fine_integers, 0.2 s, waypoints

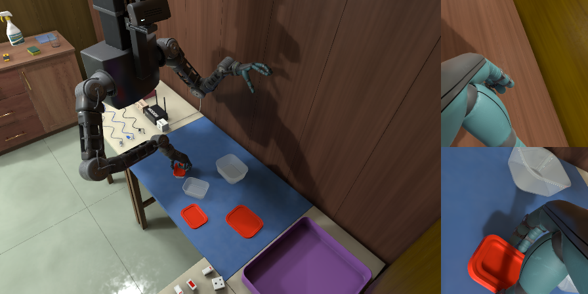R 327 -34 47, 0 -7 -100, 85 53 -4, 62, tips 15 5 124, 23 82 125, 6 82 126, -10 40 64. L 590 242 557, 88 -28 -38, -43 -10 -90, 96, tips 15 12 123, 21 -106 124, 4 -106 125, -13 -107 122. Base. Camera 1040 -880 1312, -35 62 -70, 84 54 6
32687,-3441,4675,15012,27195,-954,6179,1457,535,12419,2349,8250,12525,645,8178,12560,-1001,4011,6370,58988,24175,55713,-15172,16441,-12977,9600,1504,1197,12309,2111,-10565,12424,399,-10619,12530,-1256,-10689,12155,0,0,0

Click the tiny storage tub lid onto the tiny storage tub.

32632,-3485,6918,15255,27244,-266,4510,1502,1565,12426,2352,7602,12529,648,7546,12569,-1001,4011,6570,58986,24168,55711,-15170,16442,-12975,9600,1503,1197,12309,2112,-10564,12424,399,-10618,12530,-1257,-10690,12154,0,2,-3
